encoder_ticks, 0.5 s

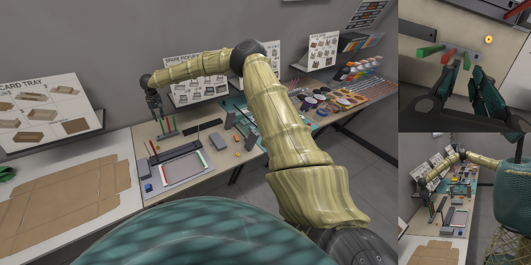R joints 106 9 61 80 112 68 -131, 812 117 193, 1 0 -100, -23 97 0, 28. Torso joints 775. Base. Head -11 48. Camera 128 -15 761, 65 -13 -75, -19 -98 0
3257,2146,2742,2956,3319,2820,562,28,775,0,0,2048,1923,2596

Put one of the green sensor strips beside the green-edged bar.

3246,2145,2736,2956,3310,2808,565,28,775,0,0,2048,1924,2596
